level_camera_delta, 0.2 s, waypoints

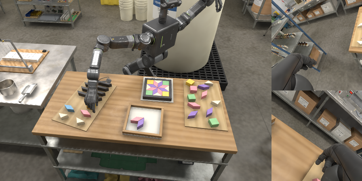R -269 1004 902, 1 100 0, -15 0 -99, 28, tips 15 17 124, 15 77 125, 7 43 74, -10 40 66, -21 39 60. L 584 648 1615, 0 100 0, -67 0 74, 96, tips 15 12 123, 21 -106 124, 4 -106 125, -13 -107 122, -28 -104 102. Base. Camera 1100, -1 69 73, 100 1 0

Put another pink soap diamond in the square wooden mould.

R445506510500500500501t500500500i500499500m500500500r500500500l500500500 L500500500500500500500 B500500500
